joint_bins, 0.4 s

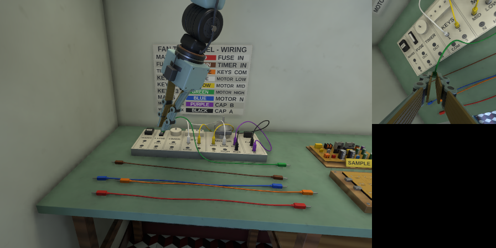R joints 61 45 115 81 14 -7, 489 -651 161, 36 -14 -92, -67 65 -36, 11. Torso joints 241. Base. Camera 361 2 416, 8 -93 -36, -100 -8 1

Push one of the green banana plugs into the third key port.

120 121 139 105 89 110 0 128 128 128 128
